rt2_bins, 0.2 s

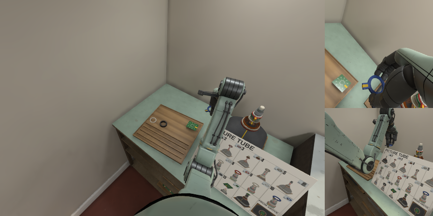R 683 19 270, -1 1 -100, 100 8 -1, 44, tips 19 25 148, 31 89 149, 8 88 149, -14 52 67. Base. Camera 103 34 819, 62 30 -72, 43 -90 0

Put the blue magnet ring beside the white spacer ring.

0 143 96 143 128 128 145 189 128 128 128 128 128 128 128 128 128 128 128 128 128 128 128
